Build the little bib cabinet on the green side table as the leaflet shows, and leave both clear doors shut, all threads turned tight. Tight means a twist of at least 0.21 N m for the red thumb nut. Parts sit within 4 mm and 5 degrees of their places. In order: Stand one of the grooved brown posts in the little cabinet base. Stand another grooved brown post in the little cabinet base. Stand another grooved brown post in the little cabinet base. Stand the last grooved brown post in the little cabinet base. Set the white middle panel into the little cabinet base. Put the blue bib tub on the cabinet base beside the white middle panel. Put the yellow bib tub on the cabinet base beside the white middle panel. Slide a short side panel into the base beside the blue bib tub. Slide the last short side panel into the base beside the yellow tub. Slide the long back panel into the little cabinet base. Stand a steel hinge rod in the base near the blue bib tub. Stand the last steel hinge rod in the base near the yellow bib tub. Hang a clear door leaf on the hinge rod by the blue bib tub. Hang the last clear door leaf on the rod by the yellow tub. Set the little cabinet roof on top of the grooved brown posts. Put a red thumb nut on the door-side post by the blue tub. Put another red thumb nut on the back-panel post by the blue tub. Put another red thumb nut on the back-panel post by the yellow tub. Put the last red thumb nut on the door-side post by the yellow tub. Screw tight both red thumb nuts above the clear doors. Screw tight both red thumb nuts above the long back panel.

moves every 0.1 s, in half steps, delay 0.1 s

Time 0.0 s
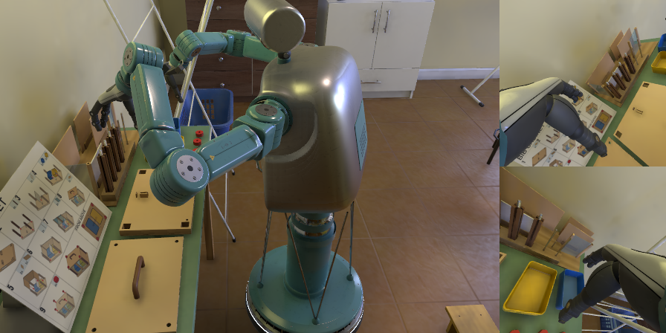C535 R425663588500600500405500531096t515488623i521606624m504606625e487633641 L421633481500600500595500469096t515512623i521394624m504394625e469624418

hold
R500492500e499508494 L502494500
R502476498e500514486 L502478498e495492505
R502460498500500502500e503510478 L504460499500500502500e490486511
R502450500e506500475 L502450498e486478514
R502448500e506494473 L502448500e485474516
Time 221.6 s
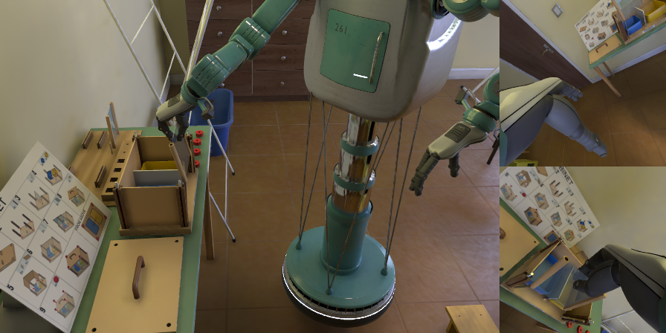C535 R453645492497598520400496503000t515539624i523551626m506552625e500604554 L604640440500600500588500547096t515512623i521394624m504394625e681546458

R519514523479502517500
R512508512488500510500
R506502503495500503500
hold
hold
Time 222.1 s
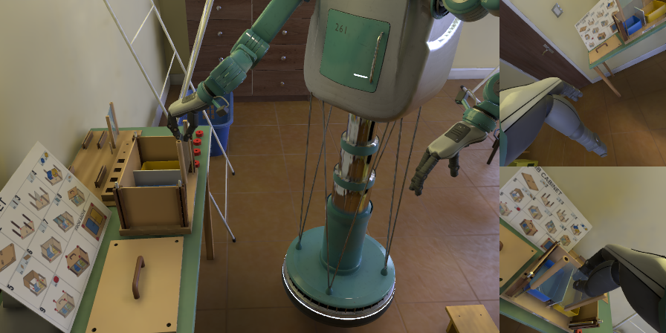C535 R456647496487599509401486504000t515539624i523551626m506552625e500611563 L604640440500600500588500547096t515512623i521394624m504394625e681546458

R500500500
hold
hold
R500510500498500502500t502515495i498492497
R500522500495498505500t502514495
R498530500t502513495m500494497
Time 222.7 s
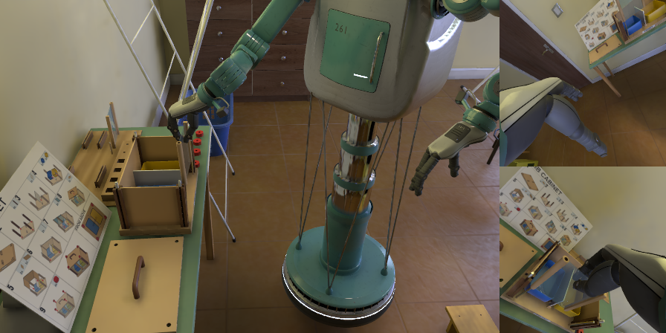C535 R456650495485599507401485504000t515539624i524551626m506552625e501612563 L604640440500600500588500547096t515512623i521394624m504394625e681546458

R498534498498498502500m500495497
R498544498t502512496i499493497
R498550498500498500500
R498552500500496500500
R498554500
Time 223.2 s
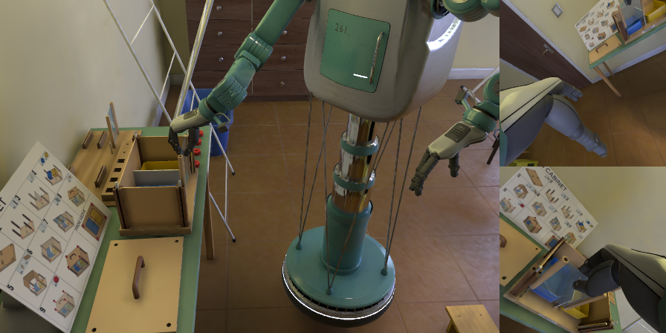C535 R455662495484599506401484502000t516538624i525551626m507553625e504614564 L604640440500600500588500547096t515512623i521394624m504394625e681546458

R498554500500496500500
R498552498e505502495
R498548500498496500500
R496542499498496500500
R498536500500496500500
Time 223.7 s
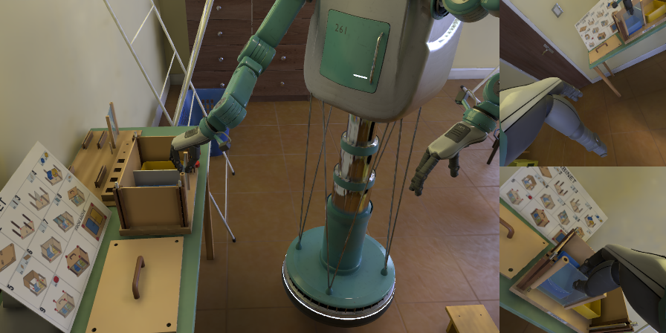C535 R455674495484599505401484500000t516538624i525551626m507553625e505615563 L604640440500600500588500547096t515512623i521394624m504394625e681546458

R500526498
R500518498500498500500
R498514500
R498510500
R500506500t502509497i498496498m499496498
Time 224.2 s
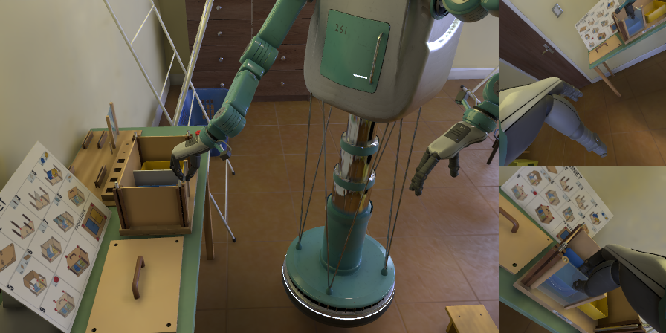C535 R454680495484599505401484498000t516538624i525551626m507553625e507616561 L604640440500600500588500547096t515512623i521394624m504394625e681546458

Rt501503499i499499499m500499499
Rt500499500i500501500m500501500
Rt500498500m500501500
Rt500498500i500501500m500502500
Rt500498500i500502500m500502500
Rt500495500i500507500m500506500
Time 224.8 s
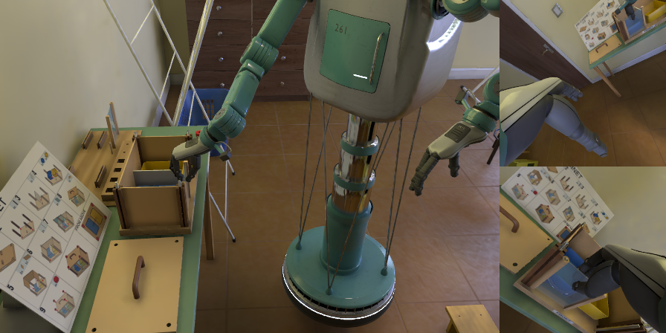C535 R454681495484599505401484498004t515536624i525553626m506555625e507615560 L604640440500600500588500547096t515512623i521394624m504394625e681546458

Rt500490500i500515500m500511500
Ri500513500m500511500
Rt500495500i499508500
hold
hold
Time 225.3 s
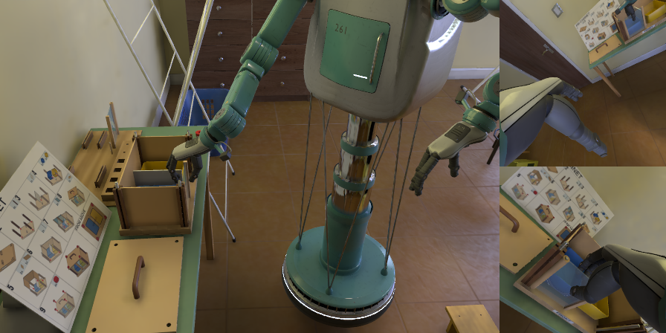C535 R454681495484599505401484498026t515527624i524567626m507567625e507615560 L604640440500600500588500547096t515512623i521394624m504394625e681546458

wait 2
R500488500
R500470500
R500450500
R498436500
R498442500
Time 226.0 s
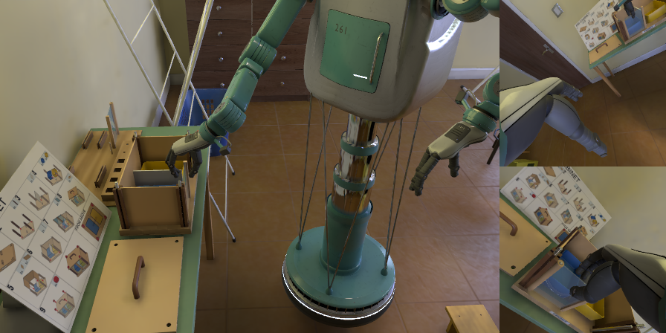C535 R455675495484599505401484498026t515526624i524567626m507567625e506616563 L604640440500600500588500547096t515512623i521394624m504394625e681546458

R500460500
R502482500
R500494500
hold
hold
B503500497
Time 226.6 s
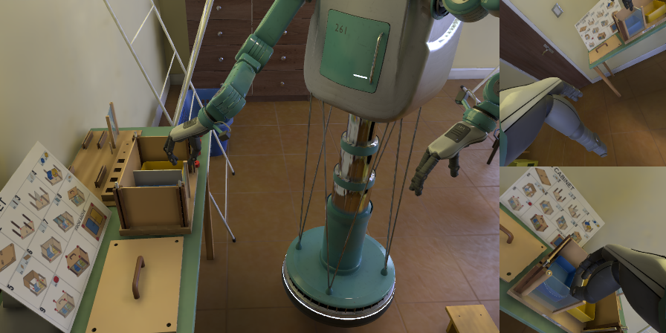C535 R454666495484599505401484498026t515526624i524567626m507567625e504615564 L604640440500600500588500547096t515512623i521394624m504394625e681546458

B511499490
B522498479
B533497469
B542496459
B550495451
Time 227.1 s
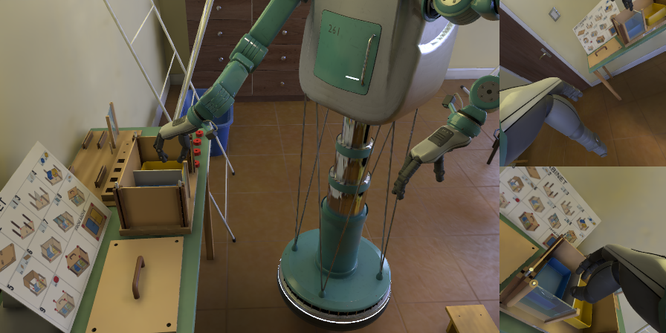C535 R441665498484599506401484505026t515526624i524567626m507567625e493615564 L587640432500600500591500541096t515512623i521394624m504394625e661546442

B557494445
B562493441
B564493438
B564493438
B561493440
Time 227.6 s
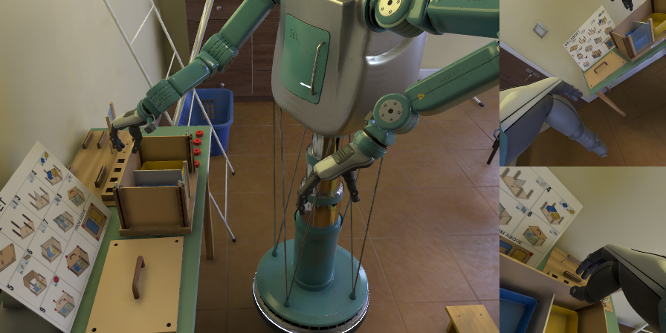C535 R408666512486599509404484524026t515526624i524567626m507567625e474615567 L537640419500600500598500522096t515512623i521394624m504394625e616546416

B557493444
B552494449
B545495456
B536496465
B525498476
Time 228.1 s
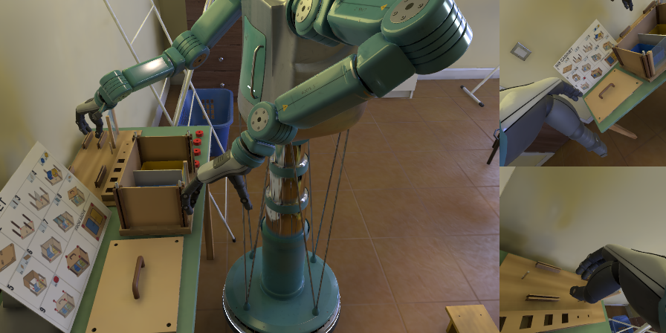C535 R374666536489599512412485545026t515526624i524567626m507567625e450615575 L480640417501600500600499500096t515512623i521394624m504394625e554546396

B514499486
hold
hold
hold
hold
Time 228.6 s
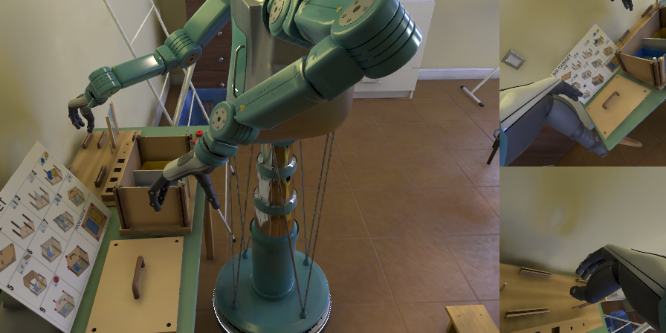C535 R370666541489599512414484548026t515526624i524567626m507567625e448615576 L472640418500600500600500496096t515512623i521394624m504394625e547546394

hold
hold
hold
R500502510498496500500i500499500m500499500
R500504524494492499500
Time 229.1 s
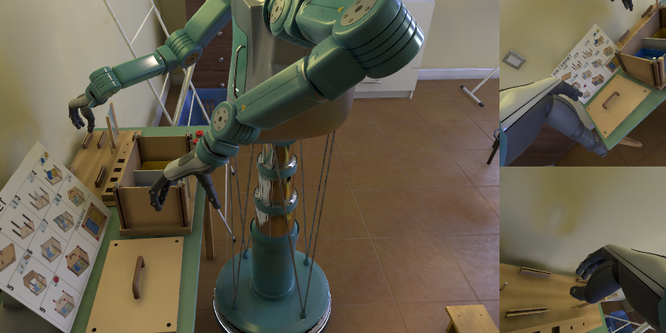C535 R370666541489599512414484548026t515526624i524567626m507567625e448615576 L471640418500600500600500496096t515512623i521394624m504394625e547546394

R498506550488484498500
R499510571482478497500
R499510585478472497500
R500512589476470496500
R500512591476470496500e529482614
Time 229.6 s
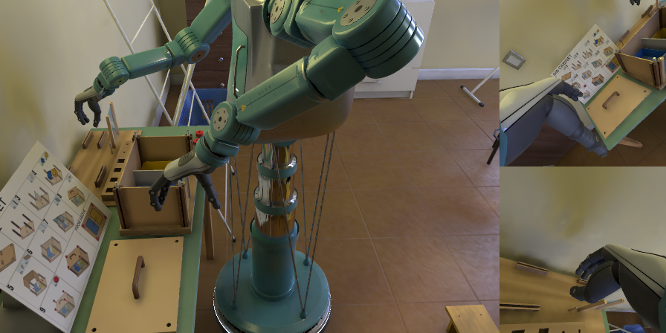C535 R370668557490599496406492532025t515526624i524566626m506566625e454618603 L471640418500600500600500496096t515512623i521394624m504394625e547546394

R498512589478470497500e524472603
R498512589478470497500e522464592
R498512589476470496500
R499510587476472496500
R499512585478474497500
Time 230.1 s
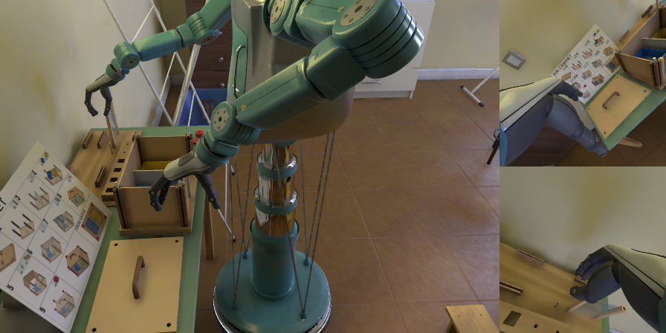C535 R370671577497597476400499508025t515526624i524566626m506566625e459611622 L471640418500600500600500496096t515512623i521394624m504394625e547546394

R498512581478474497500e501482520
R496512576480476497500e495498495
R498512554484480500500e488504484
R497508530490486500500
R500508510
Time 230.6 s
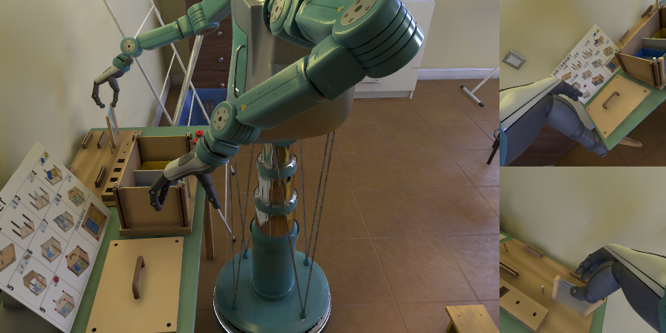C535 R370674598506591459401500486025t515526624i524566626m506566625e457607626 L471640418500600500600500496096t515512623i521394624m504394625e547546394

hold
hold
hold
hold
R501510496
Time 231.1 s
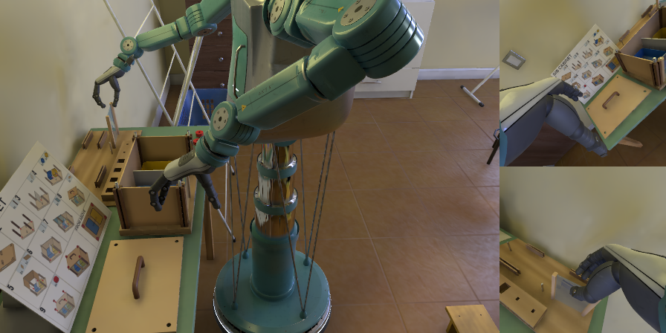C535 R370675599507591458401501484025t515526624i524566626m506566625e457607625 L471640418500600500600500496096t515512623i521394624m504394625e547546394

R504522490
R503532482
R503538482t500503500i500497500m500498500
R503534482t500505500i500494500m500496500
R502526486m500495500
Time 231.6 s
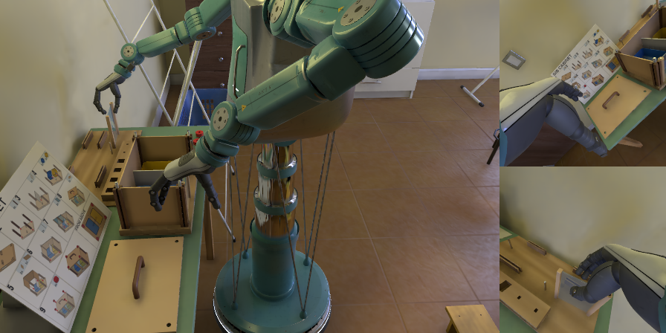C535 R370681596507591458401501484024t515527624i524566626m506566625e456609621 L471640418500600500600500496096t515512623i521394624m504394625e547546394

R501514494t500504500i500494500m500495500
R500506498t500504500i500494500m500495500
Rt500504500i500494500m500495500
Rt499504500i500494500m500495500
Rt499504500i500494499m500495500
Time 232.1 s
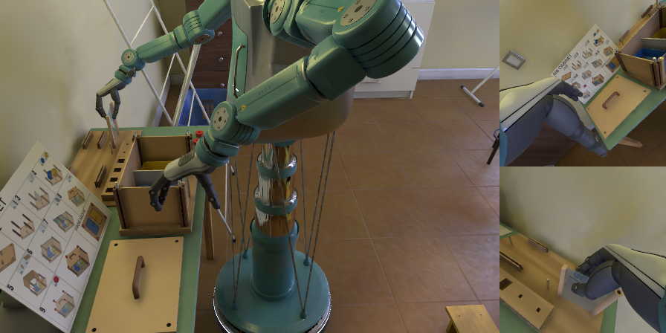C535 R371684594507591458401501484009t516534624i524556626m506558625e455611618 L471640418500600500600500496096t515512623i521394624m504394625e547546394

Rt500504500m500495500
Rt500505500i500497500m500495500
Rt501504498i499498499m500499499
Rt501510496i498494497m499497497
Rt502517493i497491496m499494496
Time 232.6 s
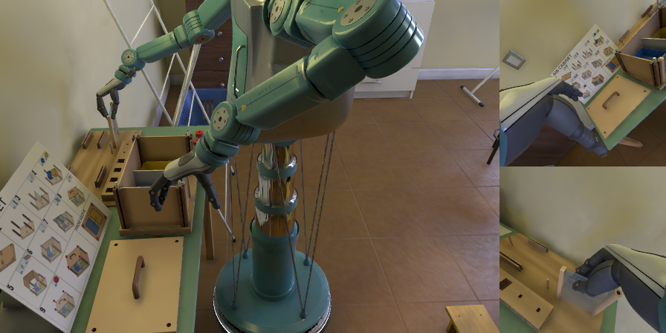C535 R371684594507591458401501484000t515537624i524552626m507553625e455611618 L471640418500600500600500496096t515512623i521394624m504394625e547546394

Rm499493496
hold
R500498500
R500488500i498491496
R500474502500502502500
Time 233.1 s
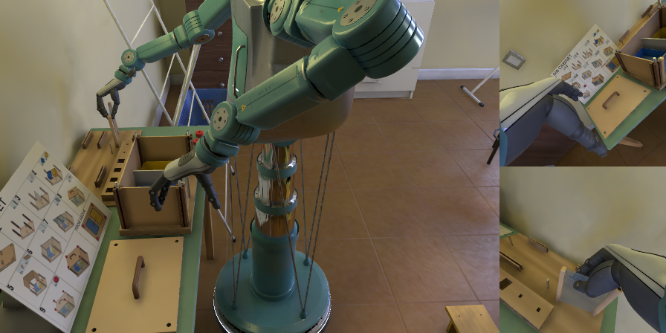C535 R371684594507591458401501484000t515539624i523551625m506553624e456611619 L471640418500600500600500496096t515512623i521394624m504394625e547546394

R500456502
R500442500
R500448498
R500464498
R500482500
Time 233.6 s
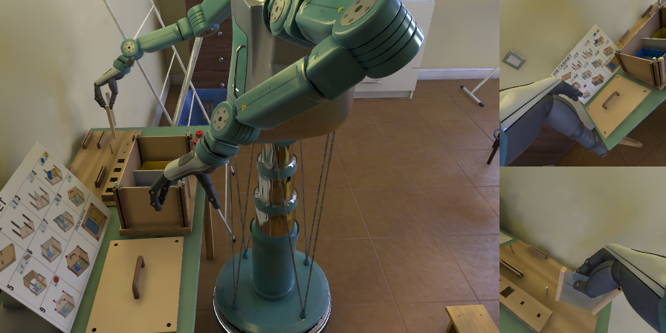C535 R371673594506591458401500485000t515539624i524551625m506553624e459607627 L471640418500600500600500496096t515512623i521394624m504394625e547546394

hold
hold
B499500500
B490501500
B475504501
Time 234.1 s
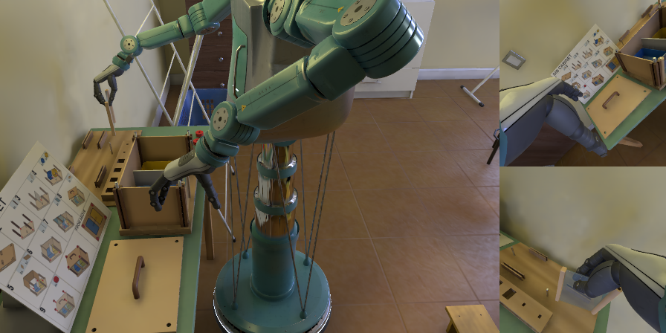C535 R371671594506591458401500485000t515539624i524551625m506553624e459606628 L471640418500600500600500496096t515512623i521394624m504394625e547546394

B461506502
B455507502
B459506501
B471504500
B488502500
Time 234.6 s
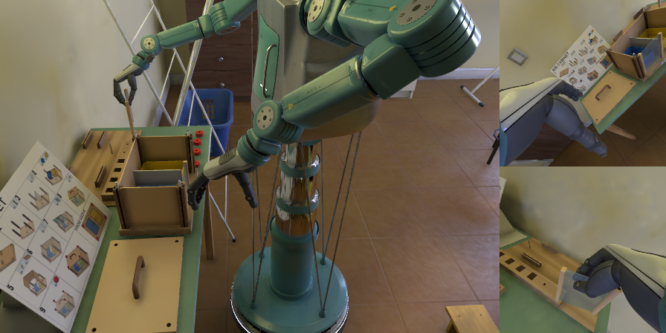C535 R391671595506591458401499485000t515539624i524551625m506553624e478606629 L492640419500600500600500497096t515512623i521394624m504394625e567546396

hold
hold
hold
hold
hold
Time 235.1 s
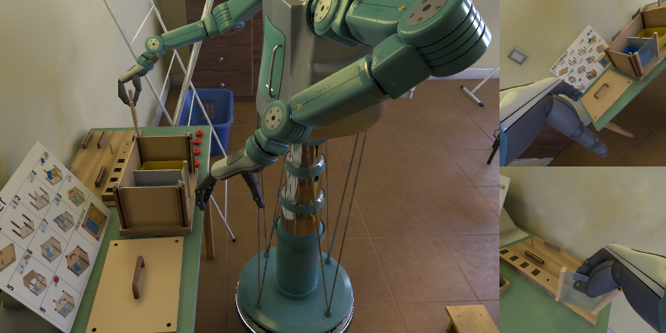C535 R392671595506591458401500485000t515539624i524551625m506553624e481606629 L494640419500600500600500497096t515512623i521394624m504394625e570546396

hold
hold
R510490489
R522480475498500498500
R537466455497500495500
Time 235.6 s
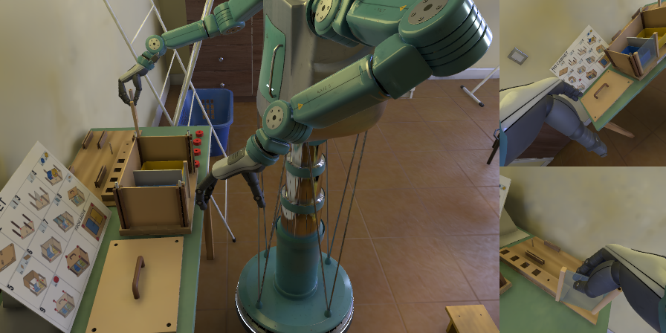C535 R394670593506591458401500485000t515539624i524551625m506553624e483605631 L494640419500600500600500497096t515512623i521394624m504394625e570546396

R550454437495500493500
R558446428495500493500
R560444424493502493500
R563444423493502493500
R563442423493500493500
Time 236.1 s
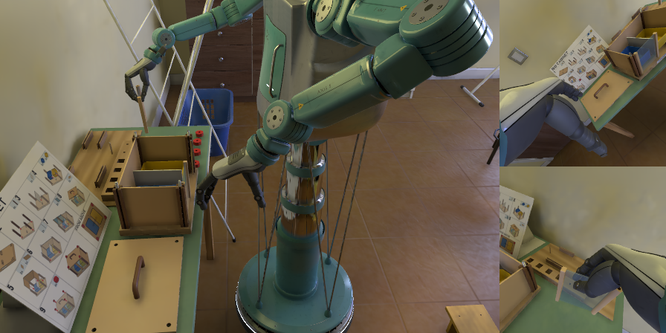C535 R408657576511588454401504486000t515539624i524551625m506553624e488601639 L494640419500600500600500497096t515512623i521394624m504394625e570546396

R561444422493500493500
R563450421493502493500
R565458419493502493500
R566466417493500493500
R568472415493500491500
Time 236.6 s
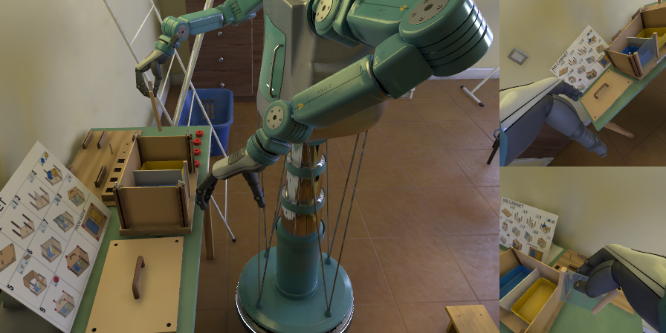C535 R425644555515585450401509486000t515539624i524551625m506553624e490604638 L494640419500600500600500497096t515512623i521394624m504394625e570546396

R570474414493500491500
R570474414495500493500
R566476417495500493500
R555486430495500495500
R543496446495500495500
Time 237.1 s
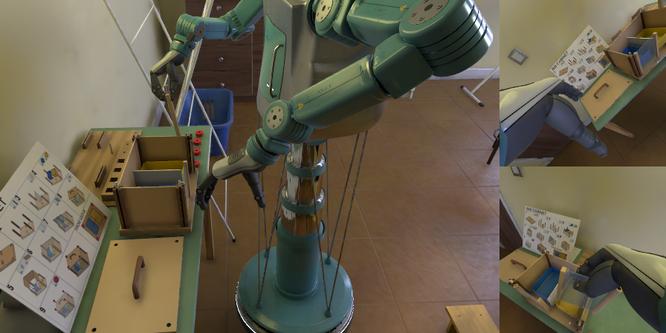C535 R442638534520582446402515486000t515539624i524551625m506553624e488613628 L494640419500600500600500497096t515512623i521394624m504394625e570546396

R525508469
R510512487
R502510498
hold
hold
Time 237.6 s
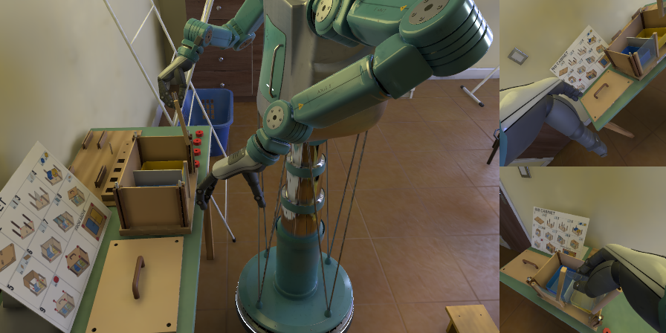C535 R448639527521580444402516486000t515539624i524551625m506553624e489618623 L494640419500600500600500497096t515512623i521394624m504394625e570546396

hold
hold
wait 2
R502504500502504500500
R502508500502508500500
R504514499502514500500
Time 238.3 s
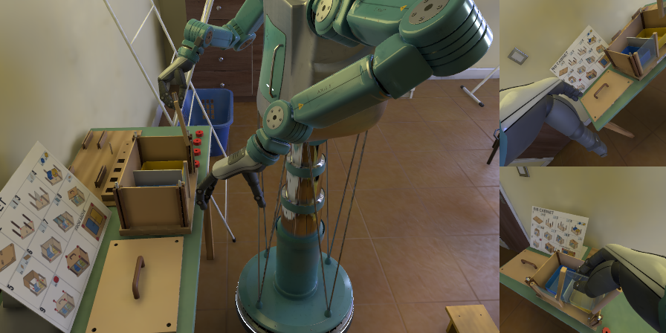C535 R448640527520580444402516489000t515539624i524551625m506553624e490618622 L494640419500600500600500497096t515512623i521394624m504394625e570546396

R504516499502516500500
R502514498502514498500
R502512498502510498500
R502510500502506500500
R502508498
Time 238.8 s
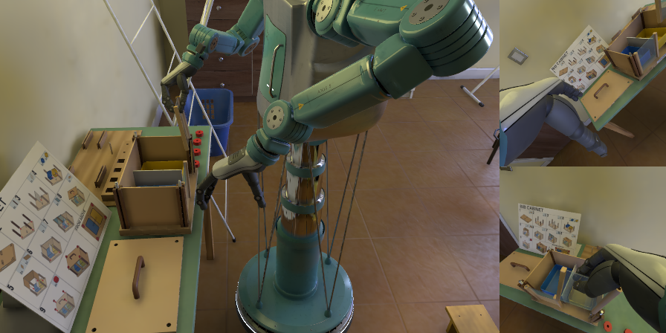C535 R448643527514581443401517499000t515539624i524551625m506553624e493621619 L494640419500600500600500497096t515512623i521394624m504394625e570546396

R505504497
R505502495
R507500495
R507500495
R507500495e496498499
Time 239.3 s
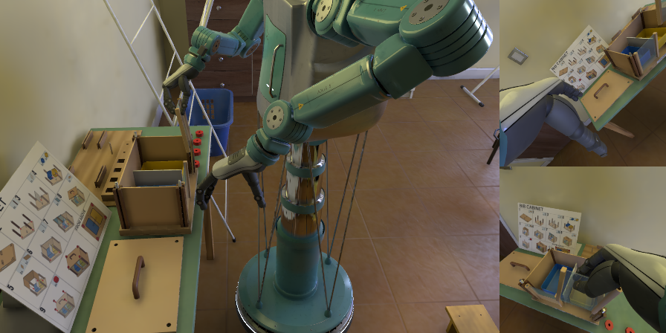C535 R450644525514581444401517500000t515539624i524551625m506553624e494622618 L494640419500600500600500497096t515512623i521394624m504394625e570546396

R507502495502500502500
R512504490507500509500
R519508483514500516500
R524512477519500519500
R523516479519500519500
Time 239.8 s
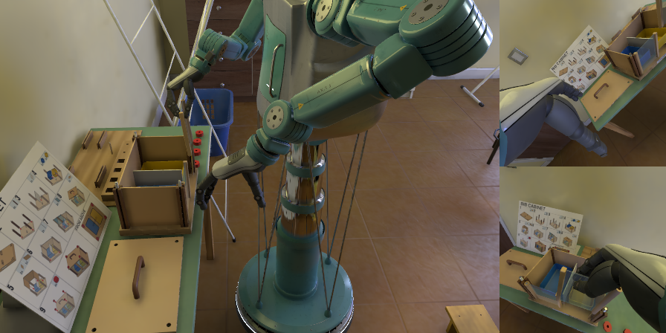C535 R453646523507586449400508501000t515539624i524551625m506553624e494624615 L494640419500600500600500497096t515512623i521394624m504394625e570546396

R514510488510500512500
R505504497503500505500
hold
hold
hold
R500508500502500502500t502514495m500495498
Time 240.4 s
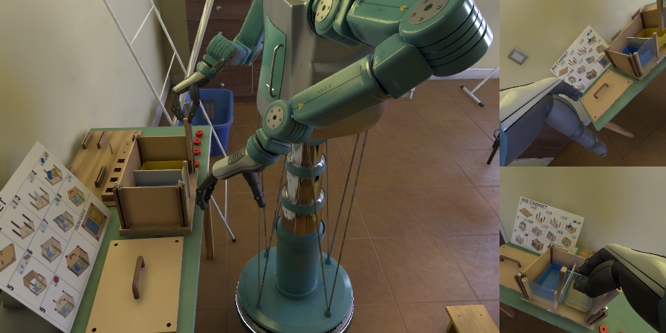C535 R455648521500590455400501501000t515539624i524551625m506553624e496627610 L494640419500600500600500497096t515512623i521394624m504394625e570546396

R500520502503500505500i498492497
R498530502503500505500t501513496
R495536503t501512496i498493497m500495498
R497544504500502500500
R498550502500504500500
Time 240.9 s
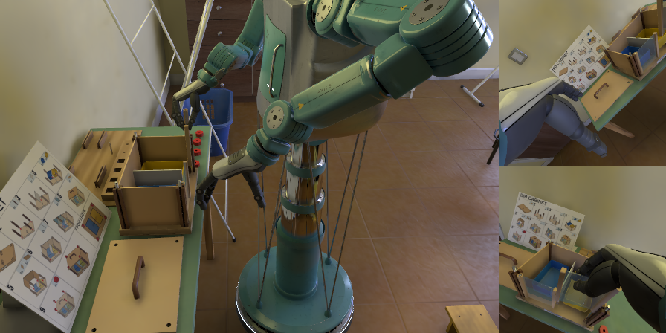C535 R454656521498590457400499502000t514539624i524550625m507553625e499628612 L494640419500600500600500497096t515512623i521394624m504394625e570546396

R498552500e512504502
R498554500500504500500e510504502
R498554502500504500500
R498554502500504500500
R498548500
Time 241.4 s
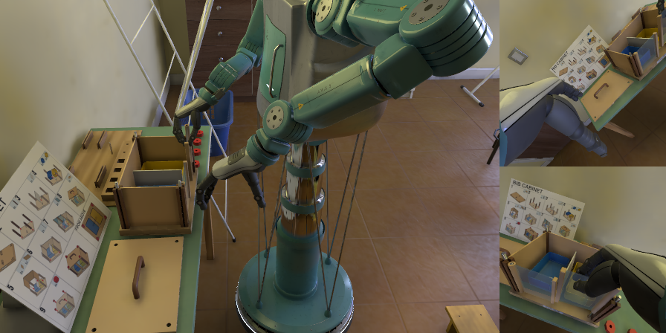C535 R453669522497590457400498505000t514539624i524550625m507553625e501629611 L494640419500600500600500497096t515512623i521394624m504394625e570546396

R498542500500504500500
R498534502t502511496
R498528502500502500500
R498520500500502500500
R498514500
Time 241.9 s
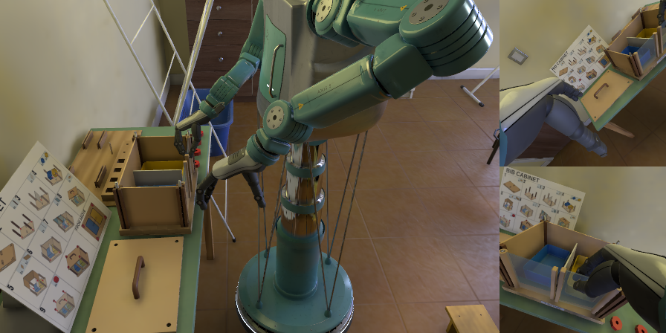C535 R453679522496590458400499507000t514538624i524550625m507553625e505631609 L494640419500600500600500497096t515512623i521394624m504394625e570546396

R498508500500502500500
R500506500t501509497i499495498m499497498
Rt500503499i499498499m500499499
R500500500t500499500i500501500m500501500
Rt500499500i500501500m500501500
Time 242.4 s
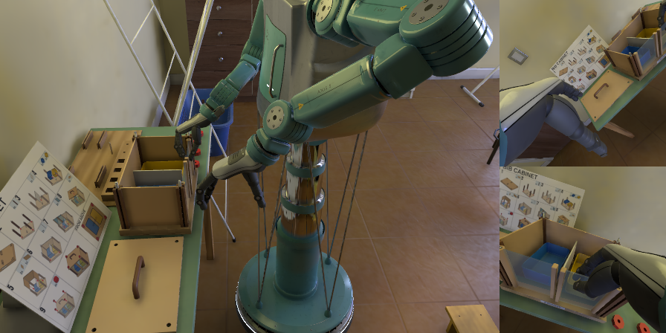C535 R453681522495591458400499508000t514538624i524551625m507554625e505631609 L494640419500600500600500497096t515512623i521394624m504394625e570546396

Rt500498500i500502500m500502500
Rt500498500i500502500m500502500
Rt500494500i500507500m500507500
Rt501489500i500514500m500512500
Rt501492500m500510500
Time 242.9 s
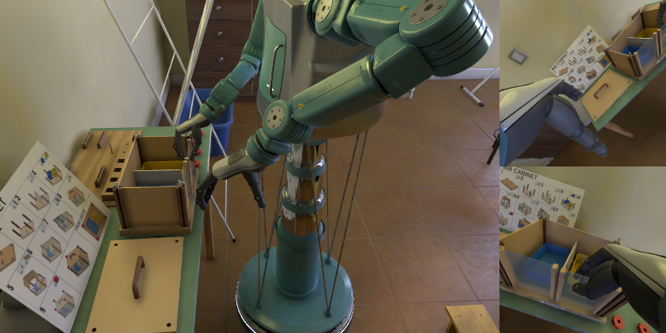C535 R453680522495590458400499508014t514531624i524559625m507561625e505631609 L494640419500600500600500497096t515512623i521394624m504394625e570546396

hold
hold
hold
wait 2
R500492500
R500480500e491496507
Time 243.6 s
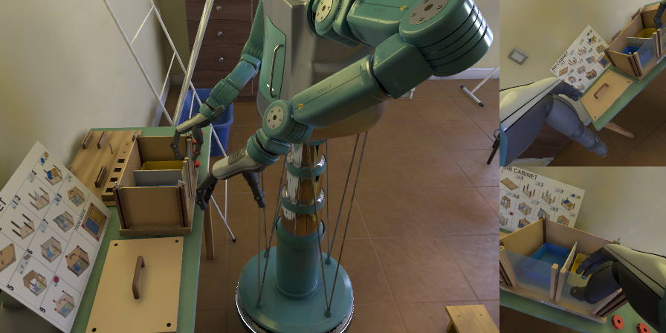C535 R453680522495590458400499508026t515526624i524567625m507567625e505631609 L494640419500600500600500497096t515512623i521394624m504394625e570546396

R500466500e489494508
R500458502e491494507
R500464500500500500500e493496505
R500474500
R500486500
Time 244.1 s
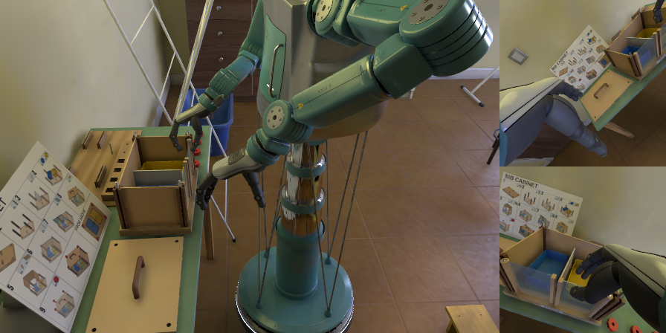C535 R453671522495590458400498508026t515526624i524567625m507567625e503630610 L494640419500600500600500497096t515512623i521394624m504394625e570546396

hold
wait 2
L500502500
R500498500e498510500 L500512500e498510500
Re494520501 L500522500e496518499
Re492528501 L500528500e496524501
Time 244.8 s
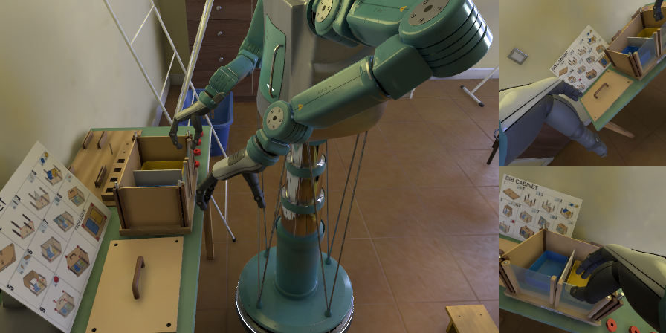C535 R453670522495590458400498508026t515526624i524567625m507567625e502632610 L494642419500600500600500497096t515512623i521394624m504394625e570548396

R498500500e492528501 L500526500e498524502
R500502500e494524499 L500522500e498520502
Re496516499 L500514500e500512500
hold
hold
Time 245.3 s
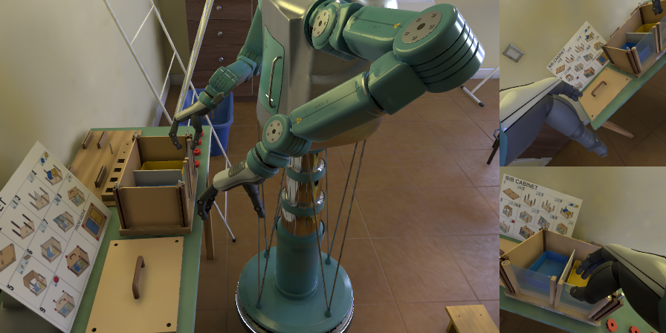C535 R453670522495590458400498508026t515526624i524567625m507567625e501637610 L494648419500600500600500497096t515512623i521394624m504394625e569553396

hold
hold
hold
hold
Li501500500m501500500
Li502500500
Li502500500m502500500
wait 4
R502492512500496502500 L490508500t500498501i501505501m500502500
